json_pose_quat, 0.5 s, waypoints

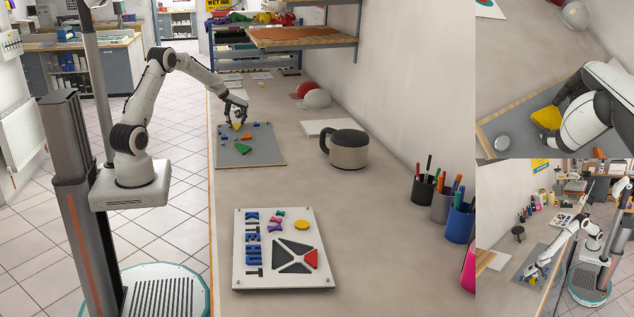R 519 594 32, 1 1 -100, 90 43 1, 30, tips 21 30 177, 22 103 178, 9 61 101, -14 57 90, -30 56 81. Base. Camera 378 -1397 764, 6 90 -43, 100 -9 -4
{"arm": {"position": [0.519, 0.594, 0.032], "rotation": [0.001, 0.535, 0.845, 0.005], "gripper": 0.030, "thumb": [0.021, 0.030, 0.177], "index": [0.022, 0.103, 0.178], "middle": [0.009, 0.061, 0.101], "ring": [-0.014, 0.057, 0.090], "little": [-0.030, 0.056, 0.081]}, "base": [0.000, 0.000, 0.000]}

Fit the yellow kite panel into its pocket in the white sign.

{"arm": {"position": [0.524, 0.544, 0.067], "rotation": [0.002, 0.579, 0.815, 0.005], "gripper": 0.015, "thumb": [0.022, 0.043, 0.175], "index": [0.023, 0.090, 0.176], "middle": [0.009, 0.061, 0.093], "ring": [-0.014, 0.058, 0.083], "little": [-0.030, 0.058, 0.075]}}
